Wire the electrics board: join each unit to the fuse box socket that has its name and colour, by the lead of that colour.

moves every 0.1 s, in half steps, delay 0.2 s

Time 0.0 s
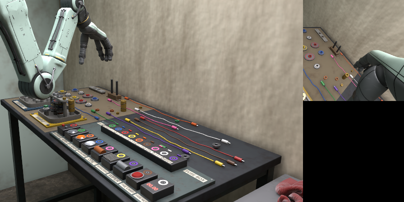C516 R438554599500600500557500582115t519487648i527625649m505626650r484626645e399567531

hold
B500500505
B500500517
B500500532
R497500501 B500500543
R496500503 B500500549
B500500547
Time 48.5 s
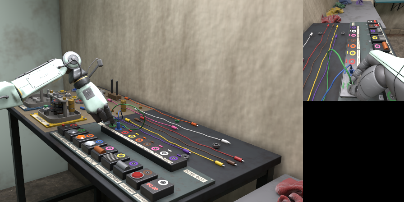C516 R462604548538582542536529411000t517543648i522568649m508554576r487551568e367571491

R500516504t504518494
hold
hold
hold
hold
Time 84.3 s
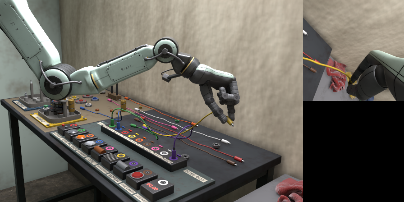C516 R554572469531586460593482533000t519542649i522568651m508554578r487551569e430556491

R418490494530520502500
R422508539530522502500
R427520564531522505500
R430522572531522505500
R428520571531524505500
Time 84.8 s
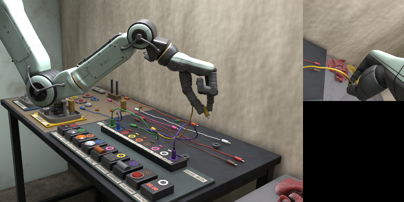C516 R535565464525595482597476509000t519542649i522568651m508554576r487552568e420561488

R426518572531522505500
R426518572530522506500
R426518572530522506500
R428520571529524505500
R429522570529524505500
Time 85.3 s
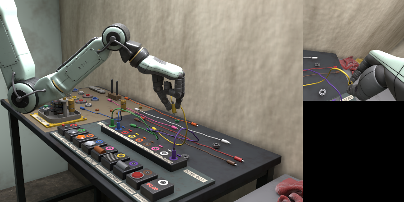C516 R515570485521598506597480483000t519542649i522568651m508554576r487552568e403568496

R427528569529524505500
R426534568529522505500
R431542566529522505500
R435554562529522505500
R449570553529522505500
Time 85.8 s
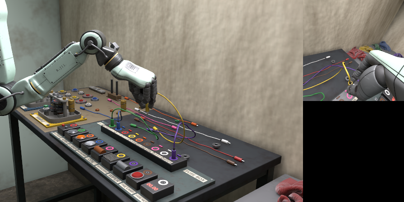C516 R495576505521594527591492458000t519542649i522568651m508554576r487552568e381571500

R464584540526522506500
R482584527520518505500
R495572513514510503500t502512497i502488496
R502544505508504502500t502513496i502487496
R501516503502502501500
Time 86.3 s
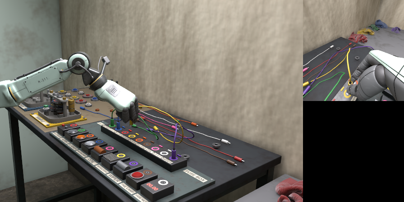C516 R483596519524586544580509441000t519542649i522568651m508554576r487552568e361570499

Rt502511497i502488496
Rt501508498i501491497
Rt501506499i501492498m500499502r500499501
Rm500499503r500499502
Rt501507498m500499503r500499503
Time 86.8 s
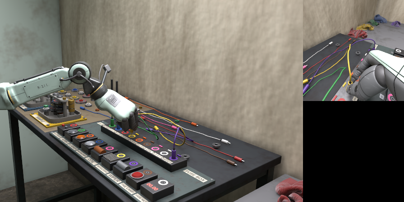C516 R483601520524585547579511439000t519542649i521568651m508554576r487552568e360570498

Rm500500502
hold
hold
hold
R499504502496500494500t501509498i502491497m500500501r500499501
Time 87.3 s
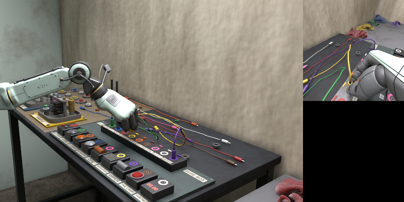C516 R483601520524585547579511439000t519542649i521568652m508553580r487551571e360570498

R499510502492500489500i502490497m500500499r500499500
R500512500493500492500t501511497i502489496r500500499
R500510500497500496500t500510497m500500498r500501498
R500508500i501490497m500500498r500501498
R498506499
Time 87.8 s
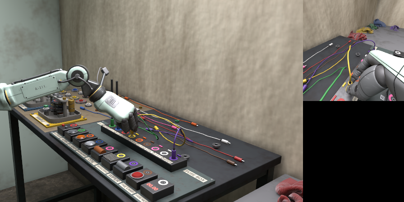C516 R483603520528586543579505439000t519542649i522568651m508553579r487550571e357570497

R497506501t501511497i502488496r500500499
R496506504t500512496i502486495m500501499r500501499
R500506504t501514496i503485495
R504508502t501516495i503484494
R504508497t501517495i503483494m500500499r500500499
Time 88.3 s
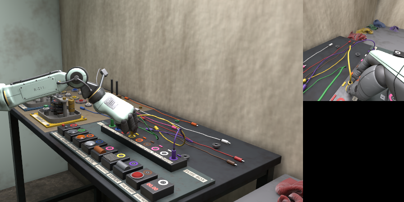C516 R483604520529585543579504439000t520542649i522568651m508554577r487551569e356569497

R502508496t501518494i502482493
R498510499
R497512501
R499512502
R501514503
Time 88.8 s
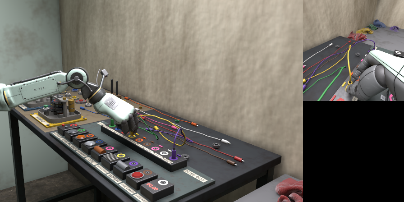C516 R483604520529585543579504439000t520542649i522567651m508554576r487552567e356570497

hold
R499512502
hold
hold
R499508502t500509497i502491497
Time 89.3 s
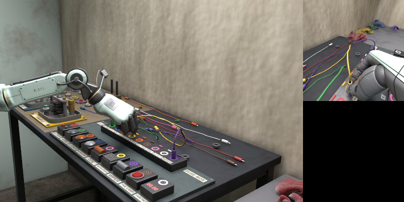C516 R483604520530585543579504439000t520542649i522567651m508554576r487552567e356569497

R501504503496500503500t501500500i500499500
R503500504485500508500t500499500i500501500
R504496506470500514500
R504488509465500516500t500499500
R505484507468500515500i500501500
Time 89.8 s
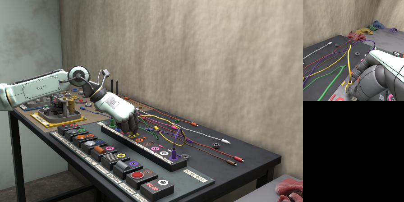C516 R483604520526589536579502439002t520541649i522569651m508554576r487552567e358570497

R503488504479500510500t500495499i499505499m500500501r500500501
Rt500494499i499508499m500501504r500498505
Rt499496500i499506500m500498508r500497508
Rt499500500i500502500m500496507r500497508
R501498503i500498500m499499510r500499508
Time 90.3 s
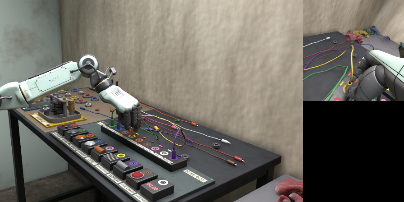C516 R484602521518597518579497439010t520535648i521575650m508554579r487550570e368571498

R504488509t500506500i501494500
R505478512
R504482509i500494500m500500501
Rt500504500i501494500
R500502500t500504500i501494500
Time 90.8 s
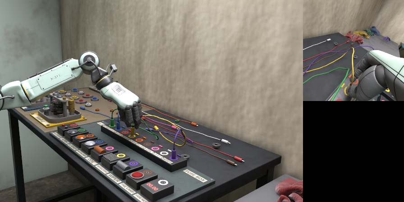C516 R484599522518597518579497439003t520540649i522571651m508553590r487549580e370571498

Rt500504500i501494500
R497508496t500504500i500499499
R494512495
R494518495t500505498i501493498m500500499r500500499
R496524496t501510496i502486496m500500496r500500496
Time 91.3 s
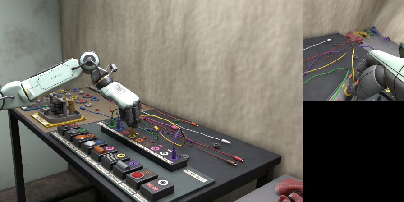C516 R484600522518597518579497439000t520544649i522566651m508552590r487549580e370571498

R496530498t500505498i501490498
R497536501m500500496r500500496
R497530501m500500497r500501497
hold
hold
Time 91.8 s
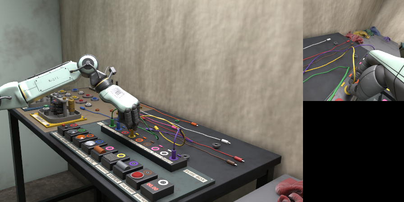C516 R484602522520596519579496439000t520544649i522563651m508552585r487549575e368571498

R497520501t500506498i501494498
R497510501t499501499i500502499m500500502r500499503
R497504501t499495500i498513501m500500505r500499505
R496496498t499493500i498512499m500500506r500499505
R488474487t499492501i498511500
R479450478497496501500t500496500i500504499
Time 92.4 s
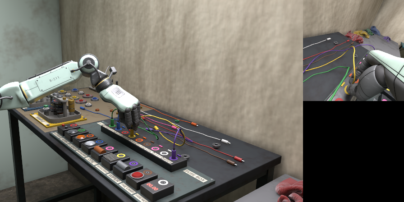C516 R484602522518597519579497439000t520543648i522567650m508552586r487549577e369571498

R476430477488488501500i500501500
R483420476480478499500
R519430476478474500500
R556448477476472499500
R584470475474472498500
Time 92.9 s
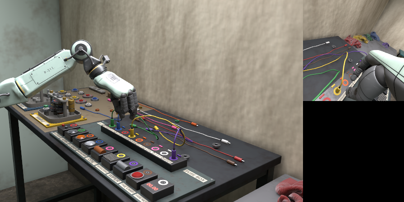C516 R479587516517598512584492447009t519536648i521576650m508552590r487548579e368571498

R591488474476472499500
R591496474476472499500
R592498473474472498500
R591498474475472496500
R593500475475472496500
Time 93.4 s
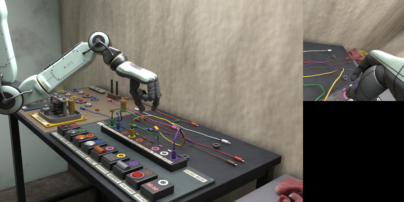C516 R500580508516599494595483474009t520536648i521576650m508552590r487548579e387571502

R592502473475472496500
R591502474477472497500
R591504474477472497500
R591506474475472496500
R589514475476472495500
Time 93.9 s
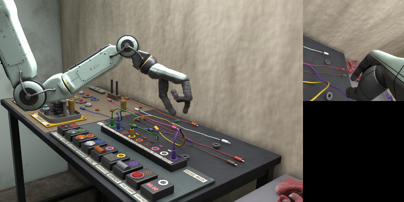C516 R526579500521595476598480505009t520536648i521576650m508552590r487548579e407567503

R586524476478472495500
R581540476477470497500
R576552478477470497500
R565566481477472497500
R557576484477472497500
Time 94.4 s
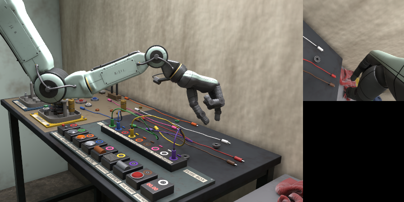C516 R551584492531587461592483536009t520536648i521576650m508552590r487548579e423560500

R541580489481476497500
R523572494487484495500
R510544498493492496500
R502514501
hold
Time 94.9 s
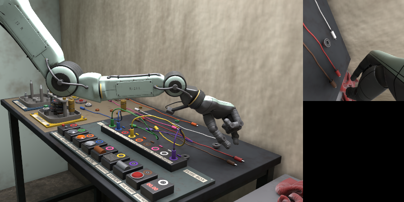C516 R565603487542578453581491558009t520536648i521576650m508552590r487548579e433554498

R496504503
hold
hold
R499502502
hold
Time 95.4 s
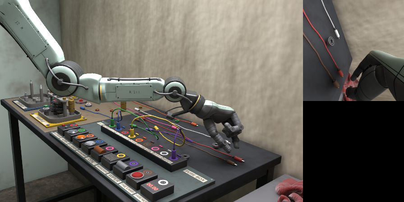C516 R566605488543577453580491559009t520536648i521576650m508552590r487548579e433554498

hold
hold
R496512503492500494500
R496524504482500487500
R493530505477500484500
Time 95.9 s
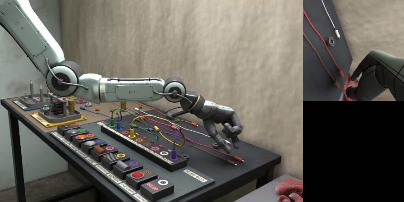C516 R566605488544577453580491559009t520536648i521576650m508552590r487548579e433554498

R494528508475500483500
R495526506479500485500
R497518505486498488500
R497516501488500489500
R497516501488500492500
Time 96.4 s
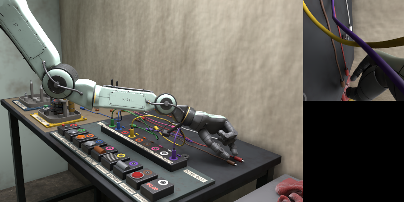C516 R565612489553559439579491561009t520536648i521576650m508552590r487548579e428557501

R497518505490498493500
R498522504494500495500
R499522502496500498500
hold
hold
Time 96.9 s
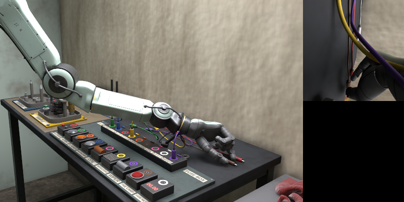C516 R564617489557550435578491562009t520536648i521576650m508552590r487548579e428557502

R498500499
hold
hold
hold
R501500498
R499498497
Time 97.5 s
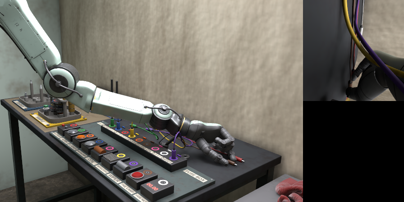C516 R564618489557550435578492562009t519536648i521576650m508552590r487548579e429557502

Rt500500501
hold
hold
R500506500t500502500i500499500
R500510500t500506499i500496500
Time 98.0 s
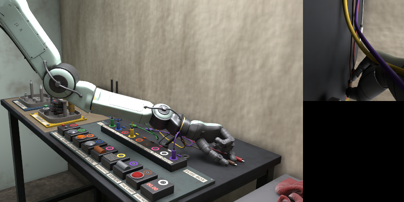C516 R564617489557550435578492562009t519536649i521576650m508552590r487548579e429557502

Rt501507499i500495500
Ri500495500
R500504500t503505500i501494500
Ri501494500
Rt502501500i501493499
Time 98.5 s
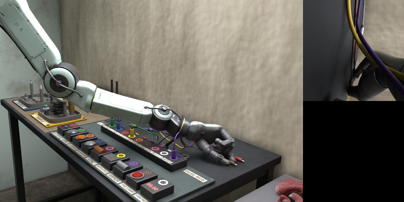C516 R564618489557550435578492562003t517541648i521573651m508552590r487548579e429557502

Rt502502499i501495498m500500499
Rt502506498i501491497m500500497r500500498
Rt503511497i502488496m500499496r500500496
R498504499m500500496
R498502499m500500496r500500496
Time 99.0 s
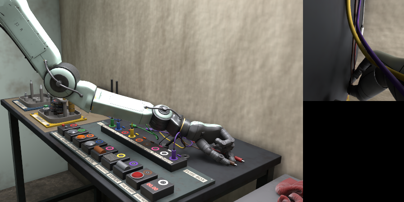C516 R564618489557550435578491562000t518542648i521570651m508553589r487548579e429557502

R498498499m500500496r500500497
R500494500m500500496r500500497
R500488500t502508498i502490497m500500496r500501497
R500484500t501505499i501494498m500500496r500501497
R500476500t501504499i501495499m500501497
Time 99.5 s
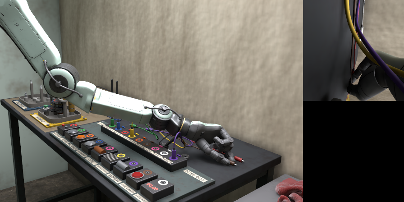C516 R564618489557550435578492562000t518543648i521569651m508552582r487548573e429557502

R500470500m500501499r500501499
R500480500m500500501r500501501
hold
hold
R504486496504502502500
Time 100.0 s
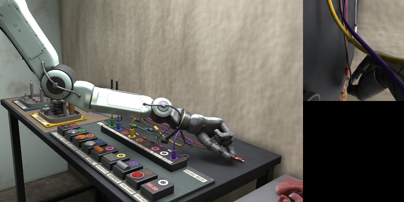C516 R564612489557550435578492562000t518542649i522570651m508553579r487550570e427558502

R509474491508502506500
R512470490512500508500t501505498i500494498m500500501
R513468491512500511500i500495498
R519458489516500513500t501505499
R522448487521500515500
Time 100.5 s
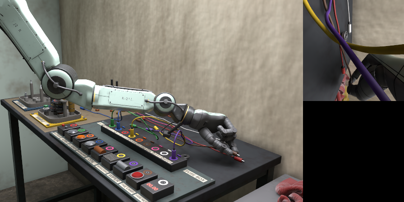C516 R566608488555556437579491561000t518542649i522570651m508553580r487550571e428558501

R525442486522500518500t501506499i501494499
R520436483523502516500t501507498i501493498m500500499r500500499
R503420477526508511500t501508498i501492498m500501498
R486402470527516505500t501509497i501491497m500501497r500501498
R478394469528520503500t501510497i501490497m500501497r500501498
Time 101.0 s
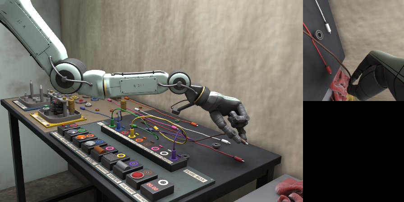C516 R571594485545573449580491559000t518542649i521569651m508553580r487550571e437552497

R475394465528522503500t502511497r500501498
R472398461528522503500i502490497m500500498
R465406453528522503500i502490496
R456416444527522505500r500500499
R449422436527522505500
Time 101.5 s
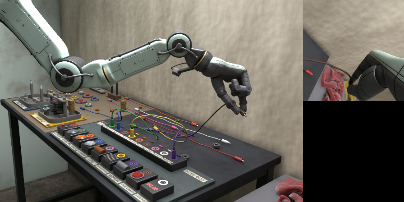C516 R565567476536586464589480541000t518543648i521569651m508554577r487552568e439550492

R444432429526522502500
R435448429526524502500
R424464442527524505500
R420482464527524505500
R422508508528524503500
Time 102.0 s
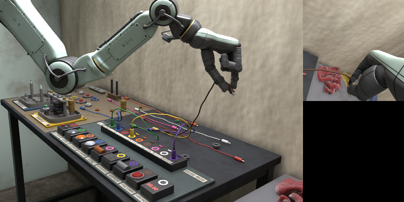C516 R550548460528594480595475517000t518543648i522569650m508554576r487552567e438549482

R425528547528526503500
R430528568525526504500
R432520573526526502500
R430512572528526503500
R428510571528526503500
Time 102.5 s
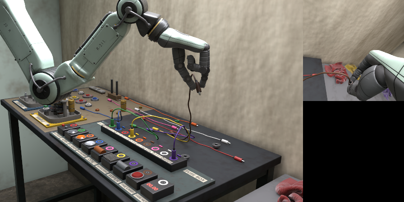C516 R529549465525597499596476489000t518543648i522569650m508554576r487552567e424558485

R428514571528526503500
R431526570526526502500
R436546564526526502500
R445566555526524502500
R455584540526524502500
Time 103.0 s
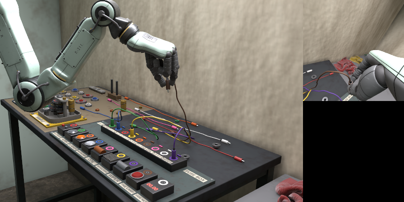C516 R510553486526595518590483461000t518543648i522569650m508554576r487552567e407567495

R463596529526526502500t501508498i501492498
R471600521524526501500t501507498i501493498
R478602521522524500500t501505499i500496499m500500501r500500501
R483606521518518500500m500499503r500499503
R488600519512512499500t501506498i501494498
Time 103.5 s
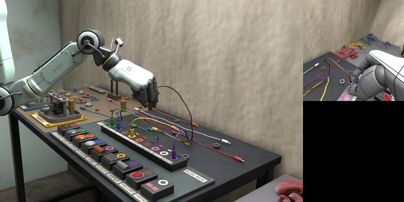C516 R498576497531589533578496437000t518543649i522570650m508554576r487552567e380571500

R497584514t501507498i501493498
R503564508t501508498i501492498r500500499
R503532504t501509497i501491497m500501499
Rm500501498r500501498
Rt501507498i501492498
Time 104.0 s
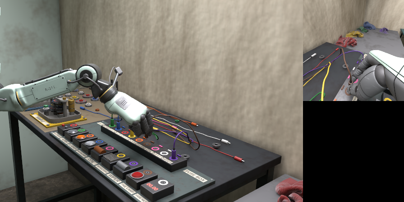C516 R496600502535586538571502430000t518543648i521570651m508553579r487551570e368571501

Rt501504499i501495499
R500502500500502500500t501506498i501494498m500499501r500499501
R503506504t501507498i501493498
R502510505
R503510504499500502500
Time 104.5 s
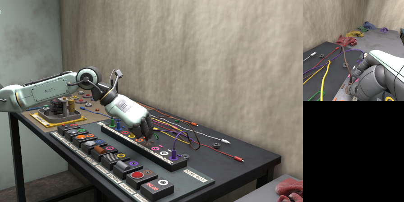C516 R496601502535586538571502430000t518543648i522570651m508554577r487551568e367571501

R502510501m500501499r500501499
R498506499
R496504498
R496504503t501508498i501492498
R497506505t502510497i502490497m500500499
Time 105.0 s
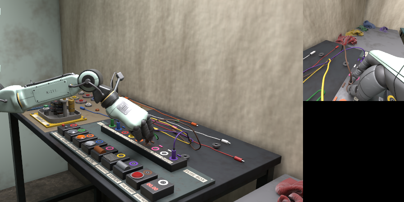C516 R496604503535586538571502429000t518543648i521570651m508554577r487551568e368571501

R501506503t502511497i502488496
R504506502t501512496i502487495
R503506499t501514496i502486495r499500499
R499508497t502515495i503485495
R496508498
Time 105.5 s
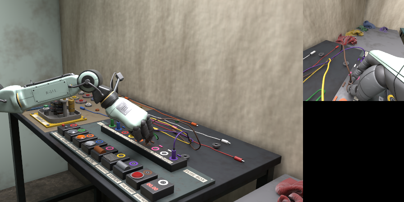C516 R497604503535586538571502429000t518543648i522569650m508554576r487552568e368571500

R496508500i502485495
R499510502
R501512503
hold
hold
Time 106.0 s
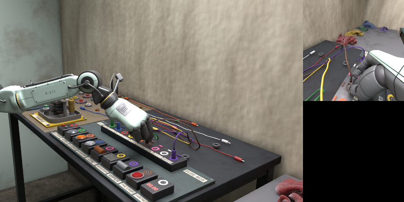C516 R496604503535586538571502429000t519544648i522569650m508554576r486551567e367571501

R499508502t501513496i502486495
R500504500498500504500t501506498i501494498
R502500501487500512500t500499500i501500500
R504496506475500519500i500501500
R507490508470500520500
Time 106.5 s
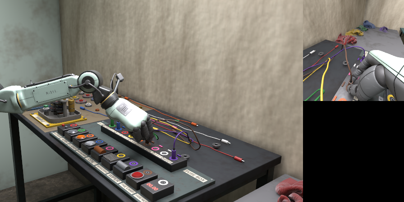C516 R496605503534587536571502429000t519543648i522570650m508554576r486551567e368571500

R505486507471500521500t500499500i499501500
R503488504482500513500t500498500i499501500
Rt500495500i499505499m500499502r500499502
Rt501496500m500501505r500498506
Ri500503499m500500506r501497508
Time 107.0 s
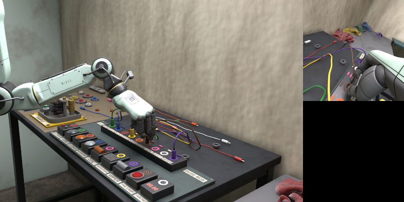C516 R497603503520597516570497429003t518541648i521572651m508554576r486551567e379572501

R502496501t501502500i500498500m500499511r501498510
R504486502t500504500
R505476503i500497500
R504484502t500504500i500496500
Ri500496500
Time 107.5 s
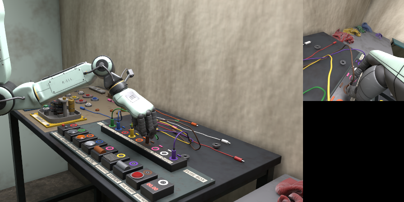C516 R497600503520597516571497429004t519540648i521574650m508552588r487548579e380571501

Rt500503500i500496500
R500502500t500503500i500496500
R500506500t500503500i500496500
R497512501t500503500i500496500
R496518500t500499500i500499500
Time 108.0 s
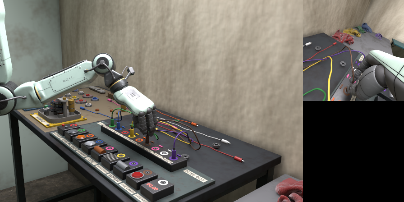C516 R498600504520597516571498429000t519545648i522568650m508552589r487548580e381571501

R496524500t500506498i501492497m500500499r500500499
R496530500t500506498m500500497r500500497
R497532501m500500496
R498528499i501493498m500500496r500500497
Rr500501497
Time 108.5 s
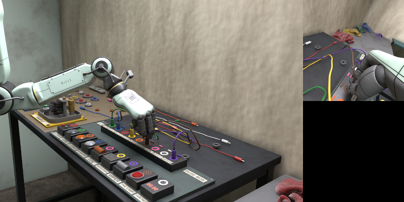C516 R497602504521596516571497429000t520546648i522566650m508553587r487548578e379571501

hold
hold
R498518499t500505499i501495499
R500510500t499500500i500501500m500500502r500500502
R500504500t499493500i499508500m500500505r500499505
